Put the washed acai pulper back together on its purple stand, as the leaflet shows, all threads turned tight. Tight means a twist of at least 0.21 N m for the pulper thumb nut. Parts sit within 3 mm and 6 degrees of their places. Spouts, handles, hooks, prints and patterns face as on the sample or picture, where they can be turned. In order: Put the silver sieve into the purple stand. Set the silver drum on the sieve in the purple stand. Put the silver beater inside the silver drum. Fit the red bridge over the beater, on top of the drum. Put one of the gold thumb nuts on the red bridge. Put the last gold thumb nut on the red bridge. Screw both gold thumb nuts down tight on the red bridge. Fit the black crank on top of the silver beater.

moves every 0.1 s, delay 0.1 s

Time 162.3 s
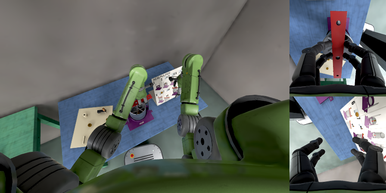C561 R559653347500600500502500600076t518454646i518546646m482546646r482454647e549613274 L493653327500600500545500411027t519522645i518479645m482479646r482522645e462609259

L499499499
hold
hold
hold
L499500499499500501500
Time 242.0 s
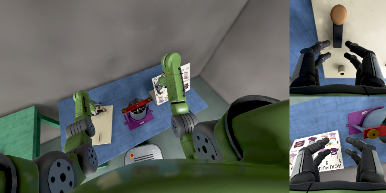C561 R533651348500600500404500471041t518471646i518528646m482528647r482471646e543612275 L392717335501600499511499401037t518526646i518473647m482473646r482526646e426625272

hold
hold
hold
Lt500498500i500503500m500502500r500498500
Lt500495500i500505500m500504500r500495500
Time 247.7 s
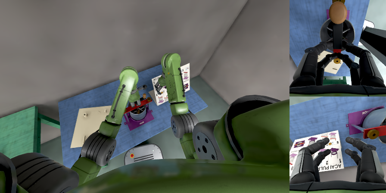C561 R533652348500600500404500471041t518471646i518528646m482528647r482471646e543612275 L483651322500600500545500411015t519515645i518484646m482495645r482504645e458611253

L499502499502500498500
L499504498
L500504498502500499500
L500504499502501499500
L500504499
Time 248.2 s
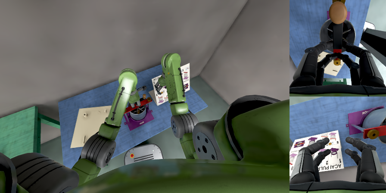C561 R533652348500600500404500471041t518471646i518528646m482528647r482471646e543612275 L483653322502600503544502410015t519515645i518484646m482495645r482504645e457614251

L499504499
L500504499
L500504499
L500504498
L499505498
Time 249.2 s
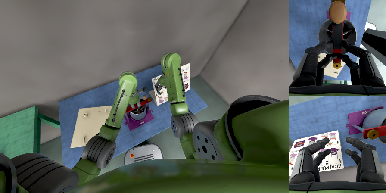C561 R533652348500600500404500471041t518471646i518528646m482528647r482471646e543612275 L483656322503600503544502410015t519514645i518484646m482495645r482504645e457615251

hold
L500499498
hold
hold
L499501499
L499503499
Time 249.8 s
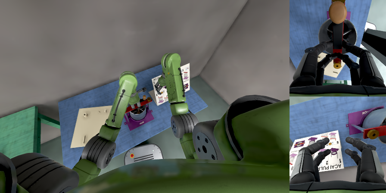C561 R533652348500600500404500471041t518471646i518528646m482528647r482471646e543612275 L483656322503600503544502410015t519514645i518484646m482495645r482504645e456616250

L500505498
L500507498
L499509498
L499511498499499501500t500471484
L499512498
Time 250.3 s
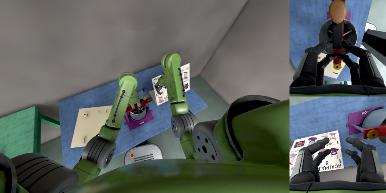C560 R533652348500600500404500471041t518471646i518528646m482528647r482471646e543612276 L483658323503600504545502411014t518514645i518484645m482495645r482504645e456617251

L499512498
L499510498
hold
hold
hold
L499508498
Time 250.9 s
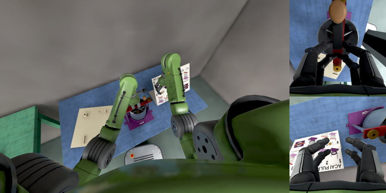C561 R533652348500600500404500471041t518471646i518528646m482528647r482471646e543612276 L483659323503600504545502411014t518514645i518484645m482495645r482504645e456617250

L499510498
L499511497
L499512497
Lt500470483
hold
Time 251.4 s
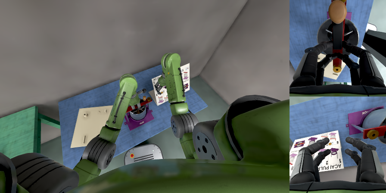C560 R533652348500600500404500471041t518471646i518528646m482528647r482471646e543612276 L483660323504600505545503411014t518514645i518484645m482495645r482504645e456618250

hold
L499508498498500500500
L498505498499500499500
L498502498500500499500
L499499498500500499500t500477488i500534481m500532478r500468477
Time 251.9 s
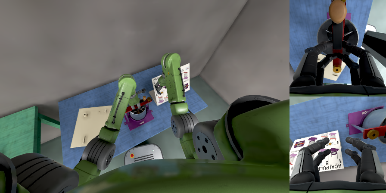C561 R533652348500600500404500471041t518471646i518528646m482528647r482471646e543612275 L483660322506600505545502411014t518514645i518484645m482495645r482504645e455618249

Lt500492496i500513495m500512494r500488494
L500499498t500501500i500500501m500499500r500501500
Li500499500
Lt500501500i500498500m500499500r500501500
Lt500501499i500498499m500499499r500501499
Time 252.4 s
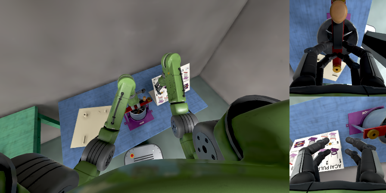C561 R533652348500600500404500471041t518471646i518528646m482528647r482471646e543612275 L483660322506600505545502411021t518518646i518481646m482492646r482507646e455618249

Lt500505500i500495500m500494500r500506500
Lt500510500i500490500m500484500r500517500
L499499499t500509501i500492501r500517501
L499493499t500504501i500496501m500489501r500513501
L500486498t500499501i500501501
L500482498i500502500
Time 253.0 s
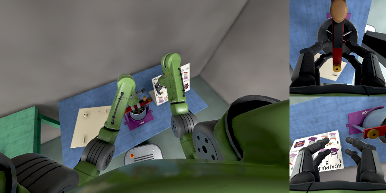C561 R533652348500600500404500471041t518471646i518528646m482528647r482471646e543612275 L483657322506600505545502411038t518526647i518473647m482476647r482524647e455616249

L500482497t500499500m500499500
L498487491m500499500
L497493481e496501486
Re500500501 L496496467500500501500e493507476
L494496456
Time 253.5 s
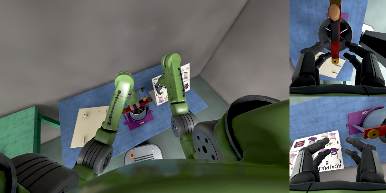C561 R533652348500600500404500471041t518471646i518528646m482528647r482471646e543612275 L482650314506600505545502411035t518525647i518474647m482475647r482525647e454614242

L493496448500500501500
L493496446
L494497454499500501500
L495498466
L497499480
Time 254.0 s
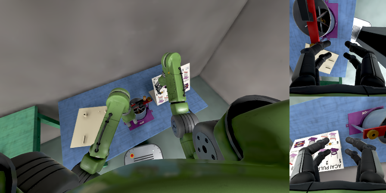C560 R533651348500600500404500471041t518471646i518528646m482528647r482471646e543611276 L479648291504600506545504411035t518525647i518474647m482475647r482525647e445612222

L499500491
L500500497499500501500
hold
hold
hold
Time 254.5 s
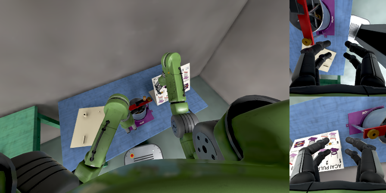C561 R533651348500600500404500471041t518471646i518528646m482528647r482471646e543611275 L478648288504600505545503411035t518525647i518474647m482475647r482525647e444612220

hold
hold
hold
hold
hold
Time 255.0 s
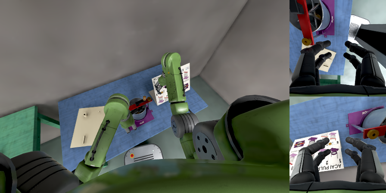C561 R533651348500600500404500471041t518471646i518528646m482528647r482471646e543611275 L478648288504600505545503411035t518525647i518474647m482475647r482525647e444612220

hold
hold
hold
hold
hold
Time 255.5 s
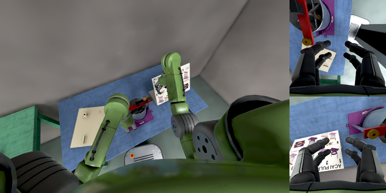C561 R533651348500600500404500471041t518471646i518528646m482528647r482471646e543611275 L478648288504600505545503411035t518525647i518474647m482475647r482525647e444612220

done
